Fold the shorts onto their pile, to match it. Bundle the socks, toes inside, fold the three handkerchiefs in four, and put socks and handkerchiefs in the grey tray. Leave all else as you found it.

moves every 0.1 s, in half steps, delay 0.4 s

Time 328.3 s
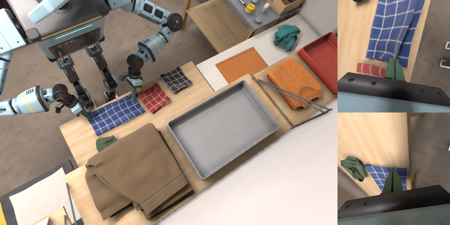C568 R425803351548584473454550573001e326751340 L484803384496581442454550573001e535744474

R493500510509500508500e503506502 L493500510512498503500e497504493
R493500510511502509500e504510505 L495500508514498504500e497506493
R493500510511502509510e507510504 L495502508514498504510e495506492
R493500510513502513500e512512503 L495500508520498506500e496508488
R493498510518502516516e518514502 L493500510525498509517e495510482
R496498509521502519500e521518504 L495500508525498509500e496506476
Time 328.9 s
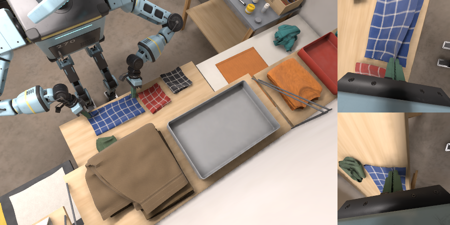C568 R425803352545586476452546575001e327752340 L483803386495584445452546575001e535745474

R497500508521500519503e524518506 L495502508526500508503
R496502507520500520500 L496502507528500509500
R497504505518500519500 L497502505528498509500
R495502508520502518500 L495502508528498509500
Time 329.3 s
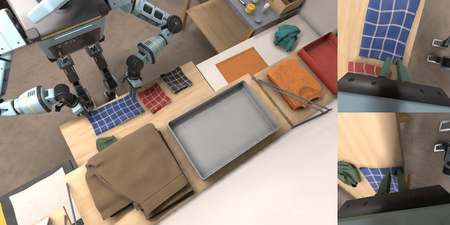C568 R423803354536592485450533580020e329754341 L482803388492590458449532580020e534746471

R491502513520502518500 L490502515524500506500
R488502518511500512500 L488502518514500504500
R487500520 L487500520506500502500
R487496520 L489496521
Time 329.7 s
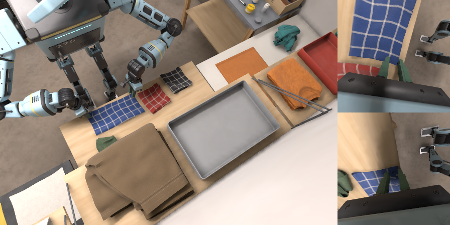C568 R422803355522598499447512584023e335756341 L481804389486596477447512584023e533746464

R490490515 L491490518
R495478508 L495478508
R499464502 L500464500
R507442490 L507442490
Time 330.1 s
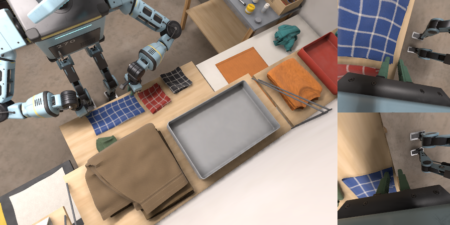C568 R420804359513599508447500585023e337757341 L479804393482598489446500584023e533746462

R512428482e522472474 L511430483
R508452488 L506452487
R503484495
L501498498
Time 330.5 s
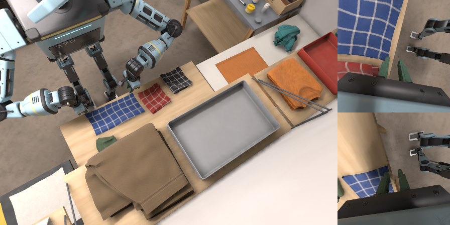C568 R418799361513599508447500585023e336756340 L477799395482598489446500584023e534745462

hold
hold
B501503496
B502508488
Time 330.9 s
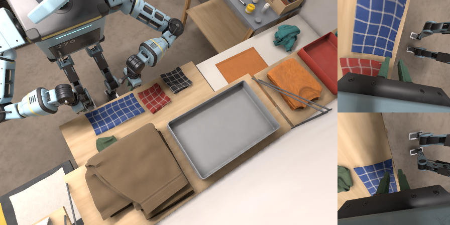C568 R420789359513599508447500585023e339752336 L479789393482598489446500584023e535741460

B503513480
B503518473
R502500501 B504523466
B505527459
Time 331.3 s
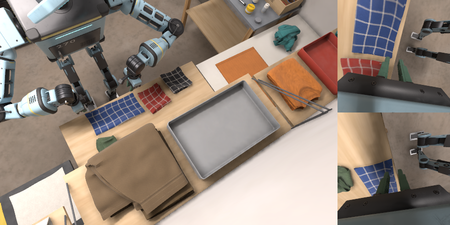C568 R420789359513599508447500585023e339752337 L479789392482598489447500585023e536741459

B507530454
B507533451
B507534449
B508535447
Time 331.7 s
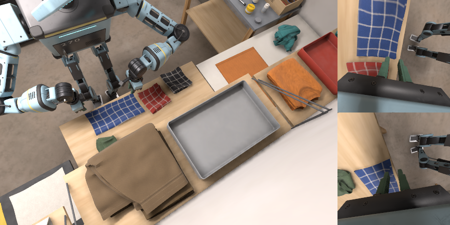C568 R419789360514599507455500589023e338752345 L481789388481598491455500589023e543741451

B508535447
B507534449
B507532451
B506530454
